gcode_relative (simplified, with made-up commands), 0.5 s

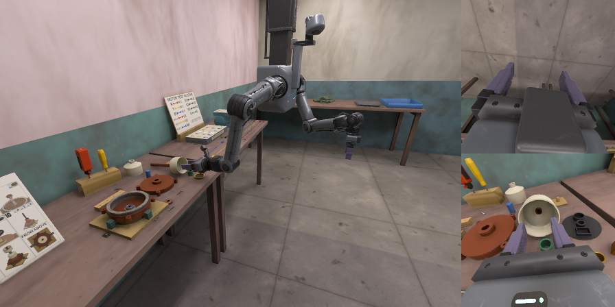R -306 -593 868, -97 -4 -22, -4 100 0, 50. L 462 -44 873, 0 0 -100, 7 -100 0, 94. Base. Camera 461 -1398 1374, -48 79 -38, 86 50 -3

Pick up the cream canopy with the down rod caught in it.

T1 G91 G1 X-21.1 Y0.4 Z-6.7 A0.0 B0.0 C0.0 S57.9
